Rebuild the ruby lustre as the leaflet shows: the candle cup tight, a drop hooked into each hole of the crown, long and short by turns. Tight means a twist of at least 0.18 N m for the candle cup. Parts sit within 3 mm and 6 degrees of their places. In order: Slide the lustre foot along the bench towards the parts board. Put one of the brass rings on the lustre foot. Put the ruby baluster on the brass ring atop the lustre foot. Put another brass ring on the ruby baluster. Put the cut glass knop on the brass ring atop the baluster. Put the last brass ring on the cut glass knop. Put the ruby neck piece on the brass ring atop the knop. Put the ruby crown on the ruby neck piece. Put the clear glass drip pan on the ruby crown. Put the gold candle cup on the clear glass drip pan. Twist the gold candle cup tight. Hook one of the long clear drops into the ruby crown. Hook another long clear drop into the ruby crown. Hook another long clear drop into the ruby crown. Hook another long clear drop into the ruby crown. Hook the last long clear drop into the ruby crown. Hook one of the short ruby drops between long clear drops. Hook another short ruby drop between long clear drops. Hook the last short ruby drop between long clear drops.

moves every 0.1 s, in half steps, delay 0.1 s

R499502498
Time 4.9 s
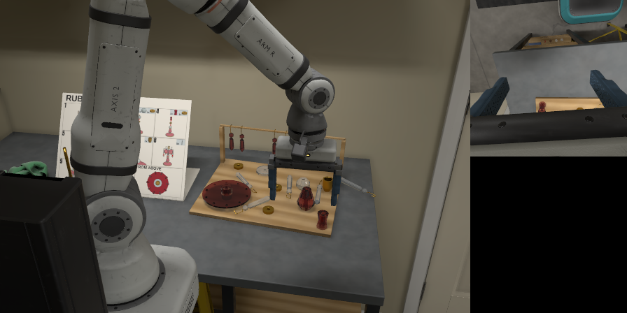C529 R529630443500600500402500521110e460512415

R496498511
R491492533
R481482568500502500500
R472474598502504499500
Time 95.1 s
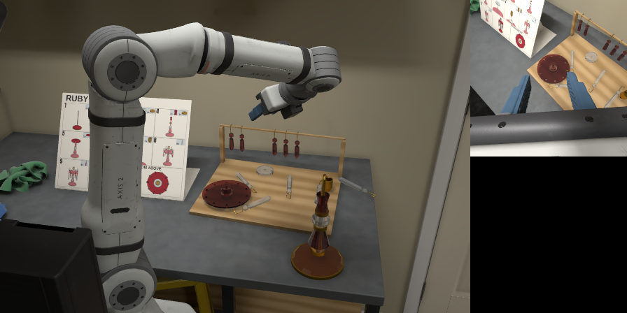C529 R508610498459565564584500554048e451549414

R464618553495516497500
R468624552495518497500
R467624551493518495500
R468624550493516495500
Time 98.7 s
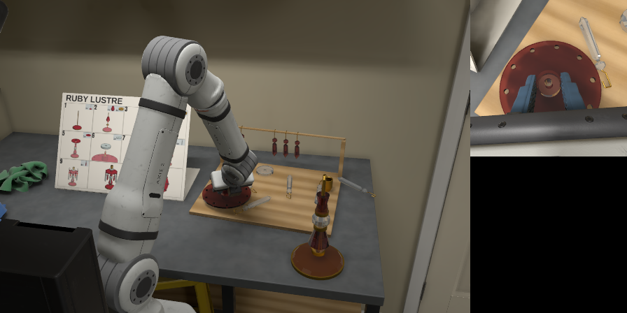C529 R488683535482574564596500528032e468561449

R525436464503494500500
R538424445504490502500
R549412431504488502500
R557404422504486502500
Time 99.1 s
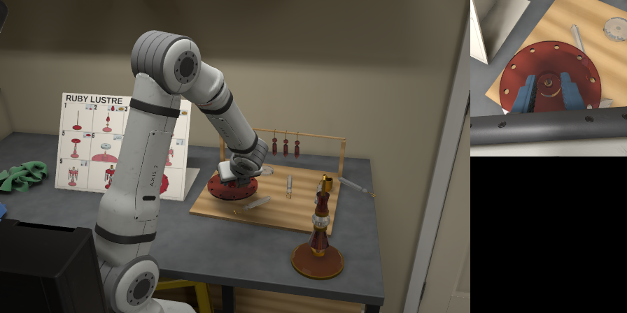C529 R495668526477573565594500534032e465556436

R559398417504484502500
R560398419504484502500
R560398419504484502500
R560398419504486502500
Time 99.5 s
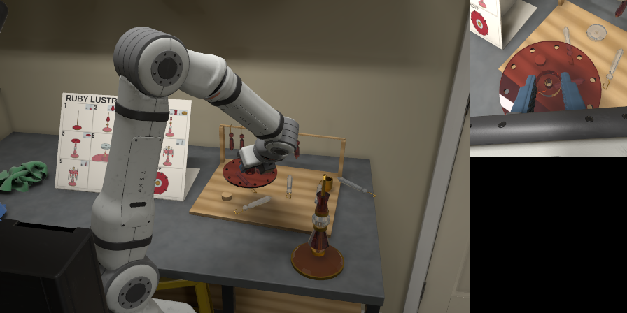C529 R507647510469571564590500544032e462552423

R560398416504486502500
R562402415503484500500
R571414410500486500500
R583432405499490498500
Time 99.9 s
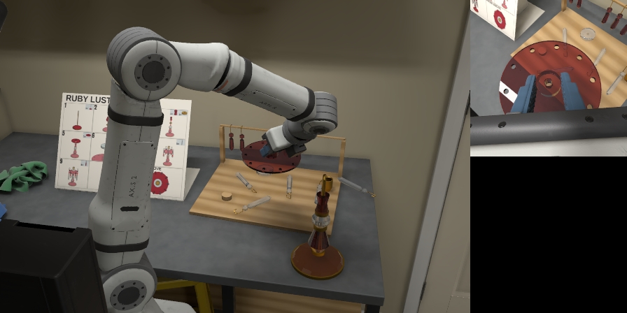C529 R521627493463570561585500552032e462551418

R590456402496492498500
R594478404495496497500
R583494418493498495500
R564506436495498497500
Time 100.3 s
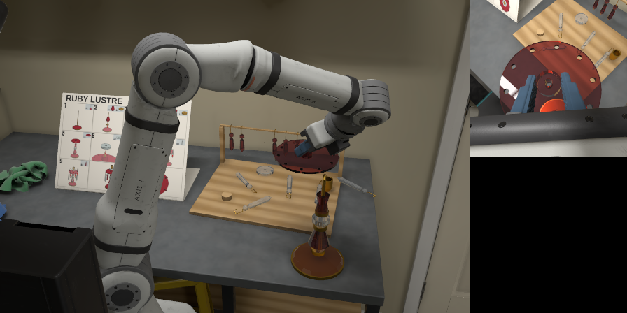C529 R539621474462573557583500555032e472554416

R539520460496498498500
R522532479499500498500
R508524491
hold
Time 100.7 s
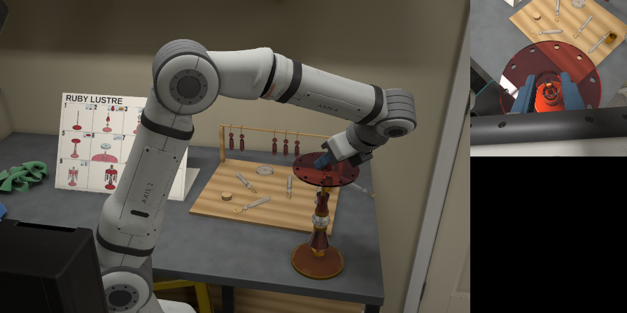C529 R544625469463574556583500556032e477555415

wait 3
R499502496
R496506495
R497508497
R499510496
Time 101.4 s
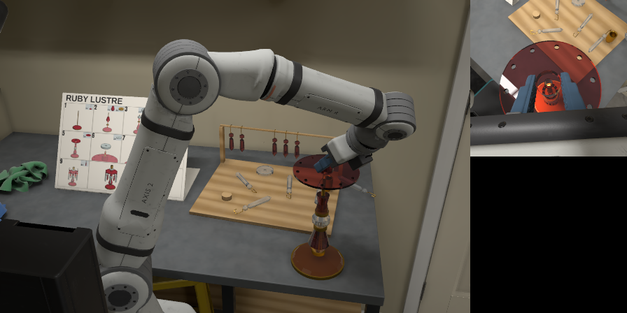C529 R544626469463574556583500556032e477555415

R500510497
R500510497
R500508497
R499508496
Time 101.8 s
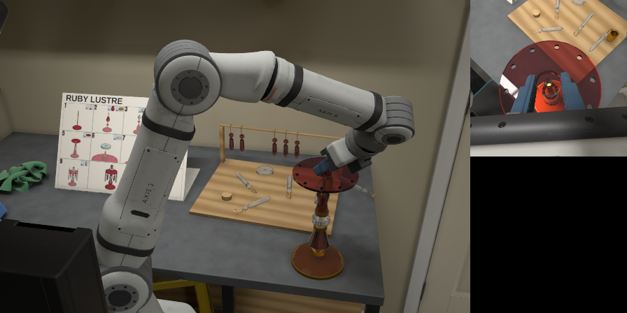C529 R544628469463574556583500556032e477556415

R499506496
hold
hold
hold
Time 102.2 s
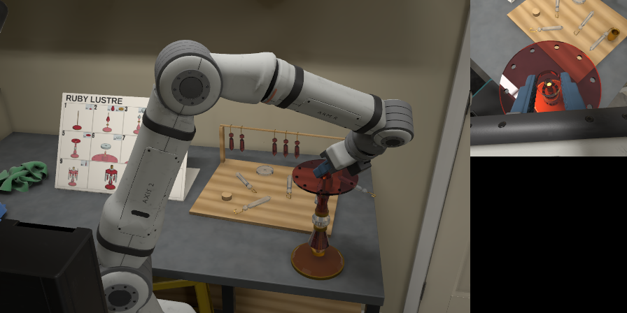C529 R544629469463574556583500556032e478556415

R500518497
R500536497
R500546497
R499544496
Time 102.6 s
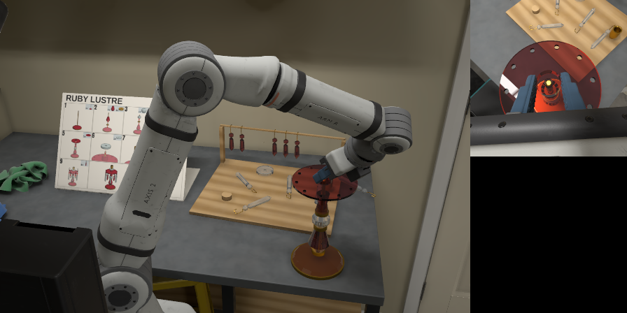C529 R544635469463574556583500556032e480557416

R499534496
R500522497
R500510497
hold
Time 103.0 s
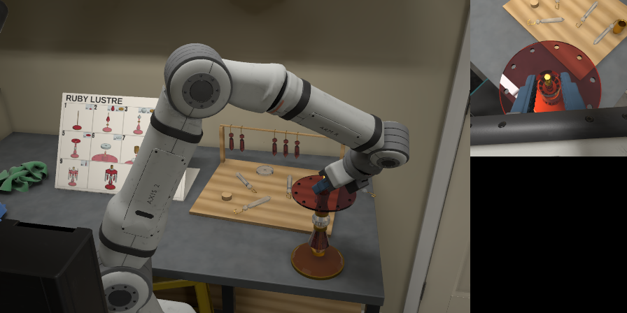C529 R544640469463574556583500556032e481557416

hold
hold
R499502496500500500515
R499502496500500500512
hold
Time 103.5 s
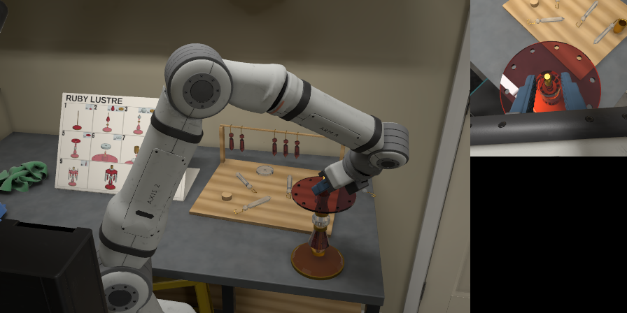C529 R544640469463574556583500556042e481557416

hold
R503492495
R508474488
R504468502499502498500
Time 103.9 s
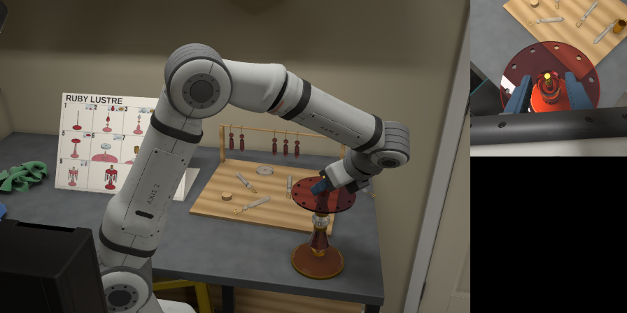C529 R545638468463574556583500556044e481557416

R489476530499506498500
R471490568496508498530
R458496594496510498500
R453504612496510498500
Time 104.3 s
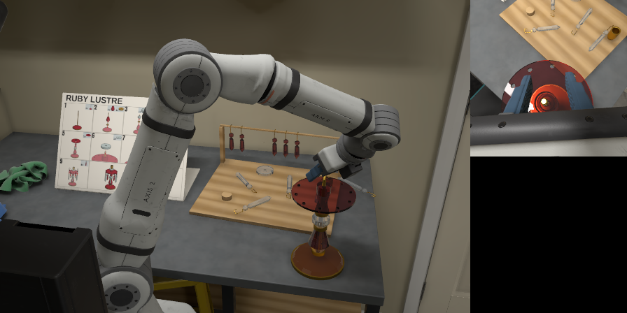C529 R540635480467576555586500551047e475555419

R450514622497510497500
R456528625499512498500
R461542623500512500500
R469558619503510500500
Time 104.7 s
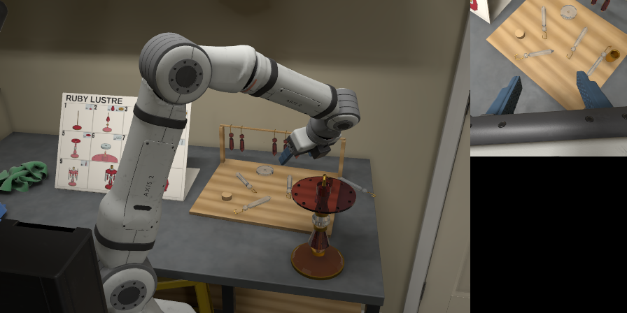C529 R532638503471578556589500545074e472555424

R474574615503508500500
R478582612504508502500
R482584611504508502500
R483586611506508501500
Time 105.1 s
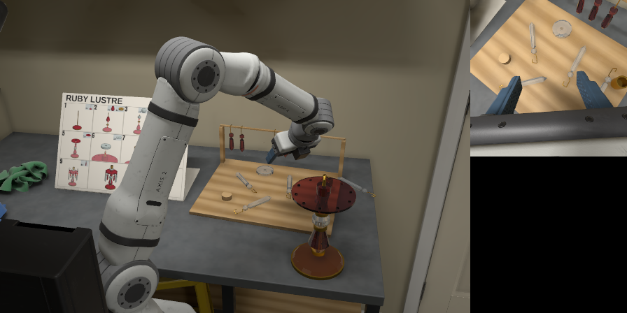C529 R527653527474577558592500540074e477559436

R481586609506508501500
R481584606506510501500
R484578599
R487566581503506500500
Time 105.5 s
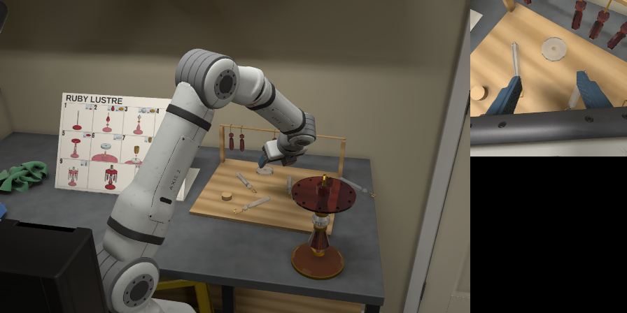C529 R522672552477575562594500535074e484571456

R492548556503506500500
R496526529
R498510510
R500504500
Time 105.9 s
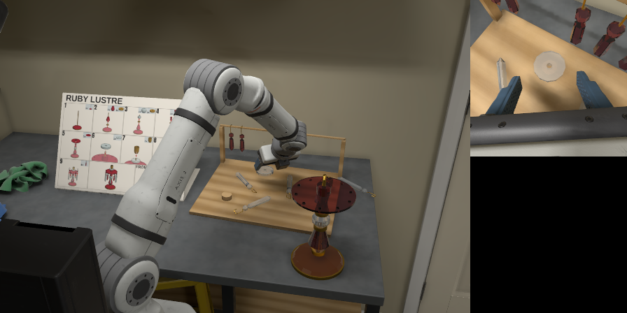C529 R521678560478575563595500532074e485576462

hold
hold
R496516511
R492530525
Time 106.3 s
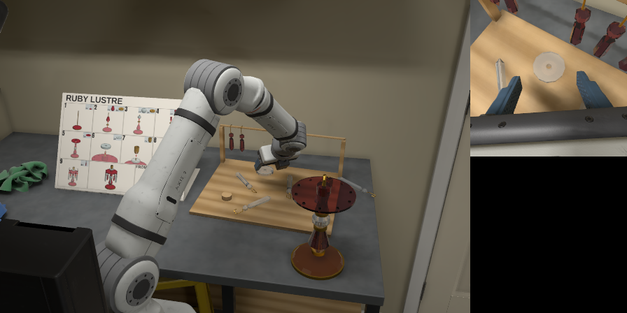C529 R521679561479574563595500532074e486577463

R490540532
R489536530
R489532525
R493526519
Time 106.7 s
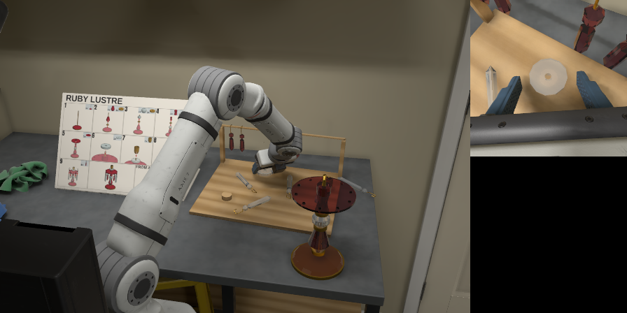C529 R519687568478575563595500532074e487583469

R495516509
hold
R499500498
R500500497500500500460
R500500497500500500460
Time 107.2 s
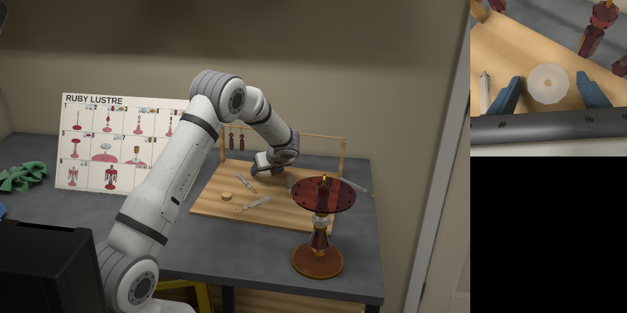C529 R519689569479575563595500532074e487585470

R499500496502500499460
R497500497502500499460
R497500497500500500460
R500500497500500500490
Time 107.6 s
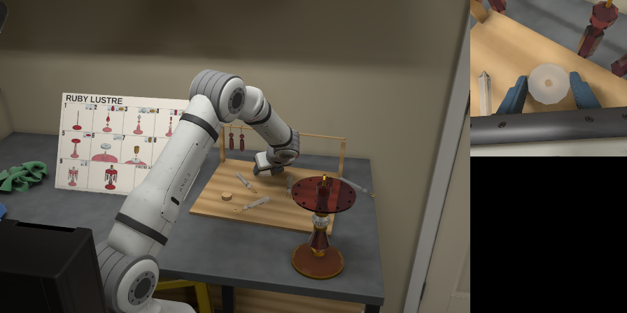C529 R518689569479574563595499532056e487584470

R500500497500500500490
R499500496501500502490
hold
R499502496500500500500
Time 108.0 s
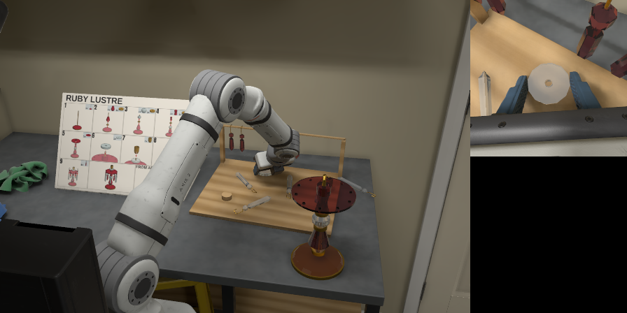C529 R519689569479574563595500532056e487584470

hold
R499500498
hold
hold
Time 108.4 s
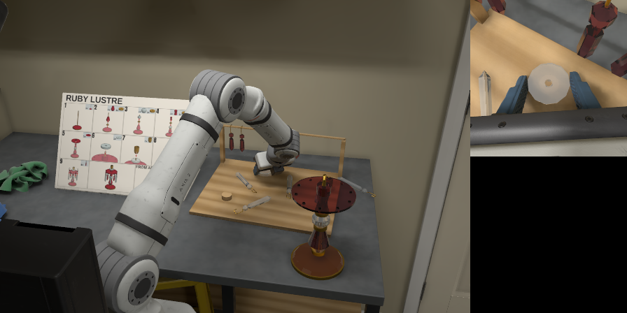C529 R519689569479574563595500532056e487584470

hold
R501482489
R504464476
R510450453500496500500
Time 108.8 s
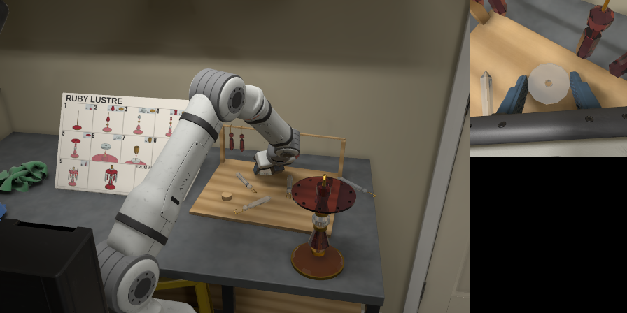C529 R519686569479574563595500532056e487584470

R515444430500494500500
R523434408501494502500
R524422394501494502500
R526418387500492500500
